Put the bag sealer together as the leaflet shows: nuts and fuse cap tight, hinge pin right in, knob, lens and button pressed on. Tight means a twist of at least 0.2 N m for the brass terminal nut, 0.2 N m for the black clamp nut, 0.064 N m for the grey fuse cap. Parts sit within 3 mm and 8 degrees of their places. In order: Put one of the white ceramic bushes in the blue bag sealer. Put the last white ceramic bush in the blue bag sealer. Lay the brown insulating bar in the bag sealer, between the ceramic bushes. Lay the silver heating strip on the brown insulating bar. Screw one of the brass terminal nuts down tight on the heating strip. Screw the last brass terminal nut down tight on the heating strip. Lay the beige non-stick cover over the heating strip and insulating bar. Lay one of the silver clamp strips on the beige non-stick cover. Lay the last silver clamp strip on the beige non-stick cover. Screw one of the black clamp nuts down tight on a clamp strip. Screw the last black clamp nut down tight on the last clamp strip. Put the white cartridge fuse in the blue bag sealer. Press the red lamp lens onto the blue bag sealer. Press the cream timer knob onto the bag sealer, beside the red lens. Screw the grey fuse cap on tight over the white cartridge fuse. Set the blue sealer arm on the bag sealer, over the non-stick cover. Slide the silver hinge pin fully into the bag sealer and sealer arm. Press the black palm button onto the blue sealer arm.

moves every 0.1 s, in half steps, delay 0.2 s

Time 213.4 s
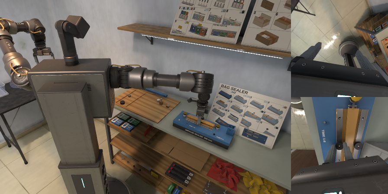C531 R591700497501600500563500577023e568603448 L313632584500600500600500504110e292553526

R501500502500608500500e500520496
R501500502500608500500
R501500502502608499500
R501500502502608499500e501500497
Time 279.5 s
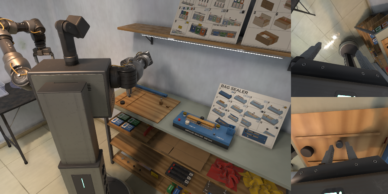C531 R465714608500600500545500590037e499616566 L313632585500600500600500504110e292553526

R499504498
hold
R500498500498500501481
hold
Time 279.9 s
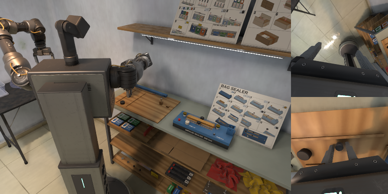C531 R465715608500600500545500590037e499617566 L313632585500600500600500504110e292553526

R500500500
hold
hold
hold
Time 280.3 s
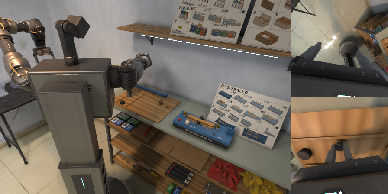C531 R465715608500600499545501590023e498617566 L313632585500600500600500504110e292553526

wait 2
R501486497
R508472493500496500500
R527464475501486502500
R548466455501474502500
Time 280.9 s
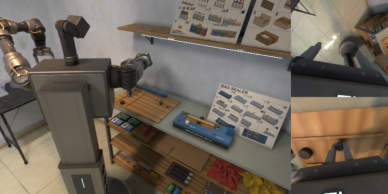C531 R466712607500600499544500590023e500615566 L313632585500600500600500504110e292553526

R564474440500468500500e584464473
R572482433500464500500
R573488431500462500500
R571490432497464499500
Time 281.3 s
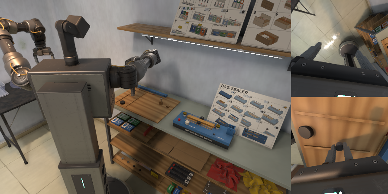C531 R478707596500600501522499597023e518608560 L313632585500600500600500504110e292553526

R572488433497464499500
R572488433500462500500
R571488432500462500500
R571488432500464500500
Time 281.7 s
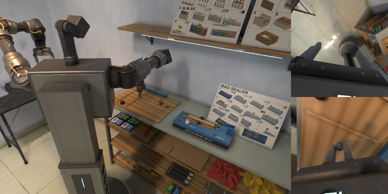C531 R493704581500600500494500600023e536605549 L313632585500600500600500504110e292553526

R573490431499464498500e567482434
R572488433499462498500
R569488433498462501500
R571488432498464501500
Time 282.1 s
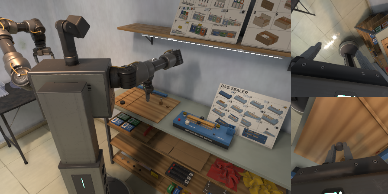C531 R509702566500600500467500594023e551602534 L313632585500600500600500504110e292553526

R574488432500464500500
R574490432499462498500
R572490433499462498500
R571488432500464500500
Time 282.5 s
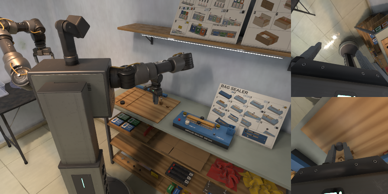C531 R524699552500600500442500582023e563602514 L313632585500600500600500504110e292553526

R571488432500464500500
R572488433499462498500
R572490433499462498500
R569490433500462500500
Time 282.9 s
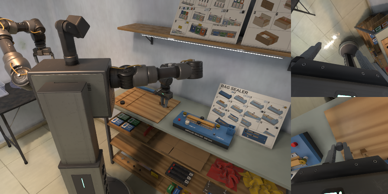C531 R540697537500600500422500563023e571606490 L313632584500600500600500504110e292553526

R569490433500464500500e505518396
R571490432499462498500e499500402
R573490431499462498500e495484414
R574490432500462500500e491470419 Le500498500
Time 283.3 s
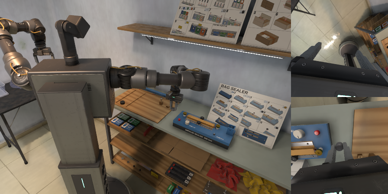C531 R555694523499600500408499539023e572610468 L313632584500600500600500504110e292553526

R572496433500462500500e489460427
R572502433501462497500e487450440
R572504433501462497500e486450450
R572504433502462499500e485464455
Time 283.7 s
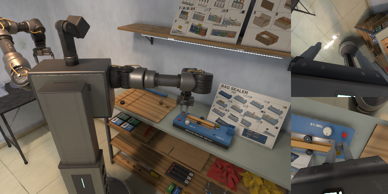C531 R570694508500600500401500512023e569602452 L313632584500600500600500504110e292553526

R571504432500462500500e486482457
R569504433500464500500
R572506433500462500500
R571510432499462498500
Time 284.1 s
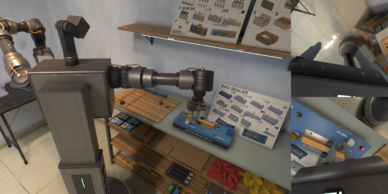C531 R588695492499600500402499481023e567596444 L313632584500600500600500504110e292553526

R572510433499462498500
R568510435500464500500
R559508443502470499500e499498498
R547508453501474497500e501504502
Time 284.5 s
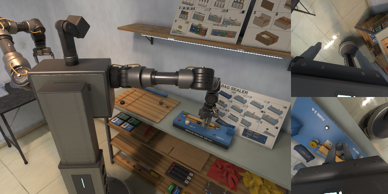C531 R601697479499600500410499457023e566593442 L313632585500600500600500504110e292553526

R533506469499482498500e502506503
R519502481500490500500e501502502
R509500492500496500500
hold
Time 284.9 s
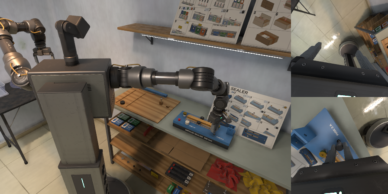C531 R609698472500600500416500445023e566594442 L313632584500600500600500504110e292553526

hold
hold
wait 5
R499506498
R499510498
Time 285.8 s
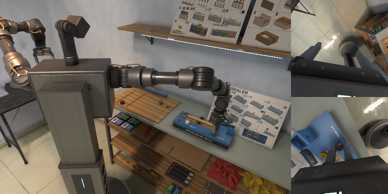C531 R609698471500600500417500445023e566594442 L313632585500600500600500504110e292553526

R500512500
R501514502
R500516500
R500516500
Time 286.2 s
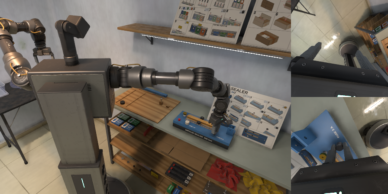C531 R609700471500600500417500445023e566595443 L313632584500600500600500504110e292553526

R500510500
R500504500
hold
hold
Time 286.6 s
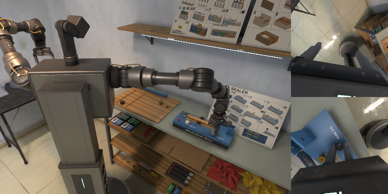C531 R609702471500600500417500445023e567596444 L313632584500600500600500504110e292553526

R500504500500542500500
R500504500500588500500e497524483
R500504500500606500500
R500504500500606500500
R500504500500608500500e497530483
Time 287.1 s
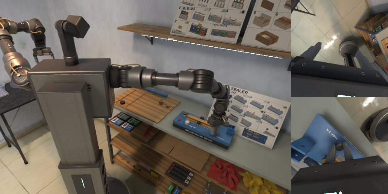C531 R609702471500600500402500483023e566600442 L313632585500600500600500504110e292553526

R500502500500610500500
R500502500500608500500
R502502499500608500500e497532490
R500502500500608500500e498528492
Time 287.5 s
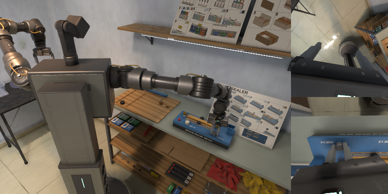C531 R609702471500600500418500558023e565605439 L313632585500600500600500504110e292553526

R500502500500608500500e495510496
R502502499500608500500e501498502
R502502499500606500500e501496502
R502502499500608500500
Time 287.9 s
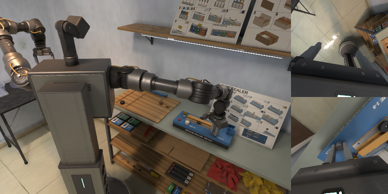C531 R609703471500600500484500599023e565608438 L313632584500600500600500504110e292553526

R502502499500608500500e500498500
R502502499500608500500
R502502499500608500500e503500501
R502502499500606500500e500498500
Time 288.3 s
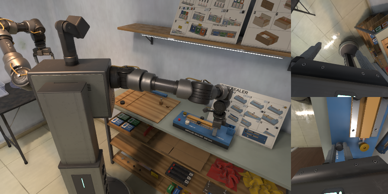C531 R609703471500600500559500580023e565608438 L313632585500600500600500504110e292553526

R502502499500606500500
R502502499500606500500e500498500
R502502499500606500500
R501502497500606500500e502500499
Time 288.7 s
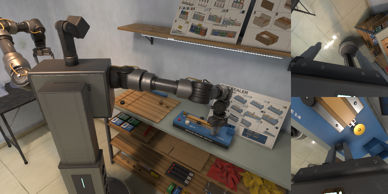C531 R609703471500600500600500504023e565608438 L313632585500600500600500504110e293553526

R500502500500608500500e500498500
R499502498500606500500
R499502498501606502500e503498501
R499500498501606502500
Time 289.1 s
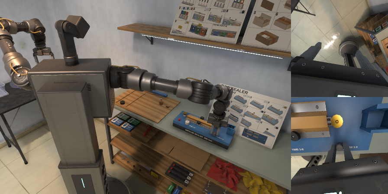C531 R609703471501600500579500439023e565609438 L313632585500600500600500504110e292553526

R499500498500608500500e502500499
R500500500500608500500
R500500500501600502500
R500500500501564502500
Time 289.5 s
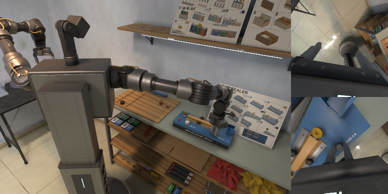C531 R609703471501600500512500401023e565609437 L313632585500600500600500504110e292553526

R500500500500522500500
hold
hold
R500500500500500500510
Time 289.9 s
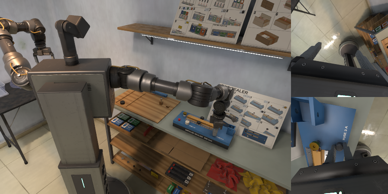C531 R609703471500600500474500403023e564611437 L313632585500600500600500504110e292553526

R500500500500500500507
hold
hold
hold
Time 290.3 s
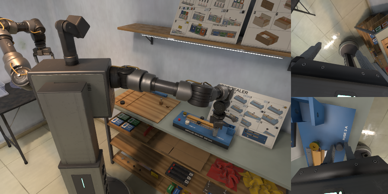C531 R609703471500600500474500403030e564611437 L313632585500600500600500504110e292553526

hold
R500500500500492500500
R498502501500456500500
R498500501500416500500
R500500500500396500500
R500500500500396500500
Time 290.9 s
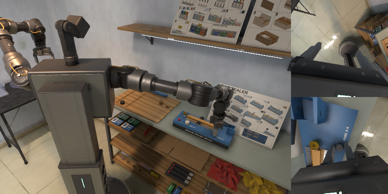C531 R609703472500600500496500400030e565609438 L313632584500600500600500504110e292553526

R499500498500396500500
R499500498500394500500e503476510
R500500500499392498500
R500500500502394499500
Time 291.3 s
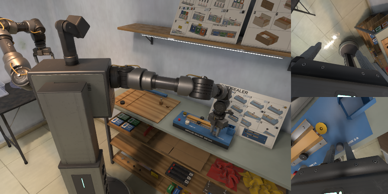C531 R609703471500600500568500427030e566603441 L313632585500600500600500504110e292553526

R500498500500396500500
R500498500500394500500
R498500501500394500500e502482511
R500500500500396500500
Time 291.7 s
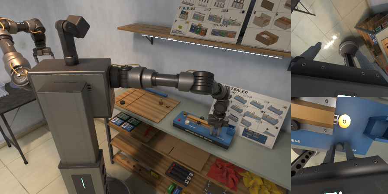C531 R609703472500600500600500508030e567597444 L313632585500600500600500504110e292553526

R500500500502396499500
R499500498502394499500
R500500500500394500500
R500500500499394498500
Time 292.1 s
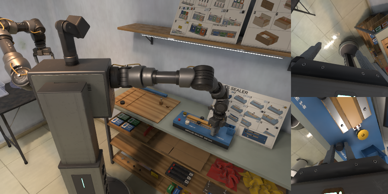C531 R609703471500600500565500576030e567592447 L313632584500600500600500504110e292553526

R500500500500394500500
R500500500500394500500
R500500500502394499500e501486518
R500498500502394499500
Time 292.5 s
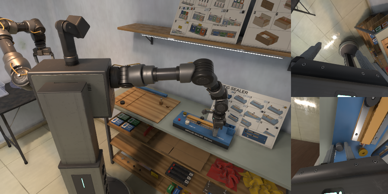C531 R609703471500600500502500600030e568588453 L313632585500600500600500504110e292553526

R499498498500394500500
R499500498500394500500
R500500500500394500500
R500500500500394500500e501492518
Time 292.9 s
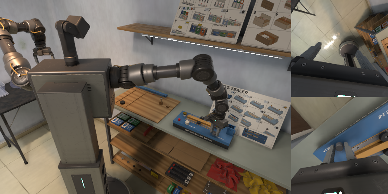C531 R609703471500600500430500572030e568585458 L313632584500600500600500504110e292553526

R500500500500394500500
R500500500502394499500
R500500500500394500500
R500500500500402500500
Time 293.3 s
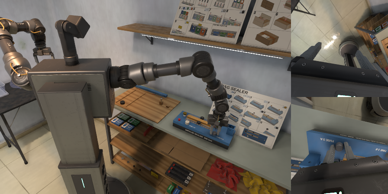C531 R609703471500600500400500500030e569583463 L313632585500600500600500504110e292553526

R500500500500438500500
R500498500500476500500
R500498500
hold
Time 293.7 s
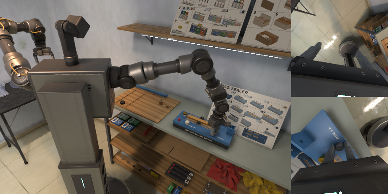C531 R609703472500600500416500446030e569582467 L313632585500600500600500504110e292553526

R499500498500502500487
hold
hold
hold
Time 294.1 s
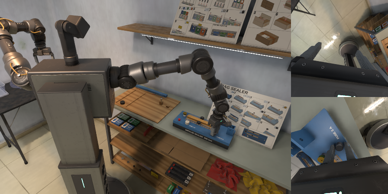C531 R609703471500600500416500446029e569582467 L313632584500600500600500504110e292553526

R499500498500508500500
R500500500500546500500
R500500500500586500500e499506475
R498500501500606500500
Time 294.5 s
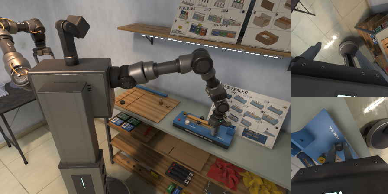C531 R609703472500600500413500452023e569582466 L313632585500600500600500504110e292553526

R497500499500610500500
R497500499500608500500
R497498499500608500500
R497498499500610500500e498514469
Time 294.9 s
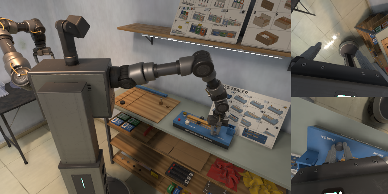C531 R609703472500600500404500527023e568584460 L313632584500600500600500504110e292553526

R497498499500610500500
R497498499500612500500
R497498499500610500500
R498498501500610500500
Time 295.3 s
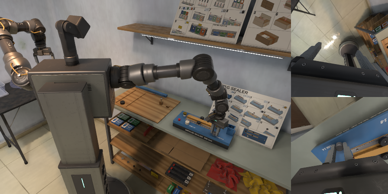C531 R609703471500600500453500589023e568587454 L313632584500600500600500504110e292553526

R498498501500610500500
R498498501500610500500e497524472
R498498501500610500500
R498498501500610500500
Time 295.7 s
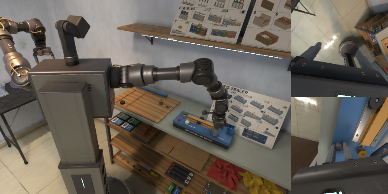C531 R609703471500600500533500594023e568591449 L313632585500600500600500504110e292553526

R498498501500610500500
R498498501500610500500
R498498501500610500500
R498498501500610500500
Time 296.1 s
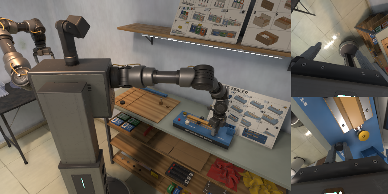C531 R609703471500600500592500540023e567596445 L313632585500600500600500504110e292553526

R498496501502610499500e494532478
R498496501502610499500
R498496501502610499500
R500496500500610500500
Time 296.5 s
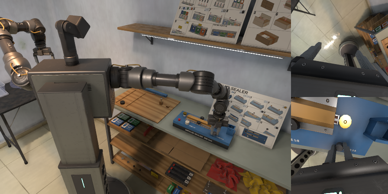C531 R609703471500600500592500460023e566602441 L313632584500600500600500504110e293553526

R501496502500610500500
R501496502502610499500
R501496502502610499500e494532487
R500496500502610499500
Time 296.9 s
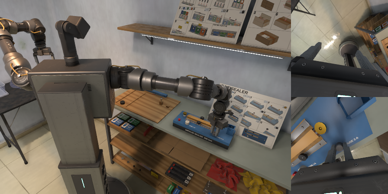C531 R609703471500600499533500406023e565607439 L313632585500600500600500504110e293553526

R500496500502602499500e499512494
R500496500500564500500
hold
hold
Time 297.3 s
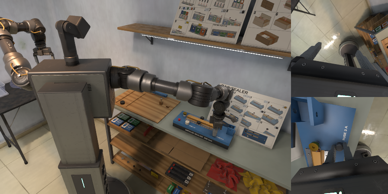C531 R609703471500600500460500408023e565611438 L313632584500600500600500504110e292553526

hold
R500496500500500500510
R500496500500500500507
hold
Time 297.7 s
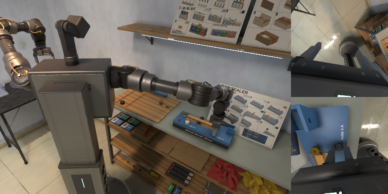C531 R609703471500600500455500410023e565611438 L313632585500600500600500504110e292553526

hold
hold
hold
R500500500500492500500
R500500500500454500500
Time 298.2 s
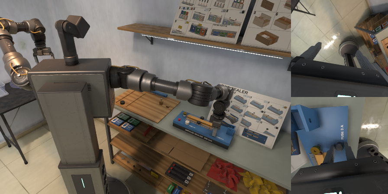C531 R609703471500600500456500410030e565611438 L313632585500600500600500504110e292553526

R498500501500414500500
R500500500500394500500
R500500500500390500500
R500500500502390499500
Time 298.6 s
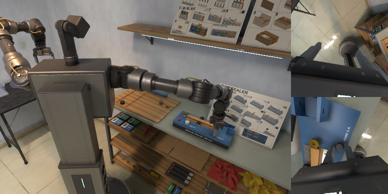C531 R609703472500600500507500400030e565606439 L313632585500600500600500504110e292553526

R499500498502390499500
R499500498500390500500
R500498500500390500500
R501498502500392500500e503480512
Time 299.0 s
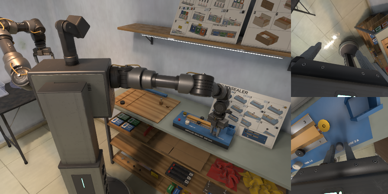C531 R609703471500600500584500446030e566600442 L313632584500600500600500504110e292553526

R500500500500392500500
R500500500500390500500
R499500498500396500500
R498500501502436499500
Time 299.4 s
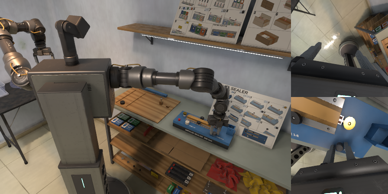C531 R609703471499600500597501524030e567595446 L313632584500600500600500504110e292553526

R498500501502478499500
hold
hold
R502498499500502500484
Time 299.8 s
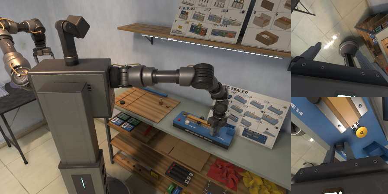C531 R609703472500600500591500542030e567593447 L313632585500600500600500504110e292553526

hold
R500500500
hold
R500500500500506500500
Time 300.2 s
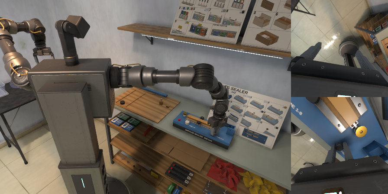C531 R609703472500600500591500541023e567593447 L313632585500600500600500504110e292553526

R500500500500544500500
R500500500500588500500
R500500500500608500500
R500500500500610500500
